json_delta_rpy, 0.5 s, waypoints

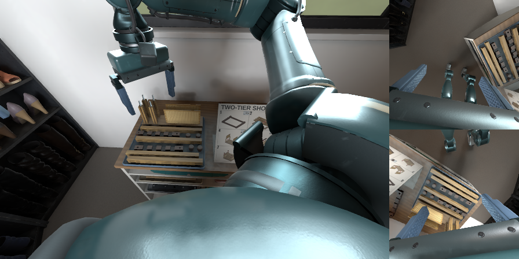R 381 -167 413, 0 0 -100, 0 100 0, 110. L 526 169 436, 0 0 -100, 0 -100 0, 110. Base. Head -42 47. Camera 88 -54 612, 51 -46 -73, -67 -74 0

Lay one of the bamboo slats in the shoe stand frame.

{"right": {"position": {"x": 0.3, "y": 0.1, "z": 0.3}}, "left": {"position": {"x": 0.2, "y": 0.5, "z": 0.1}}, "base": {"forward": -8.2, "left": -41.0, "turn_left": 4.4}}
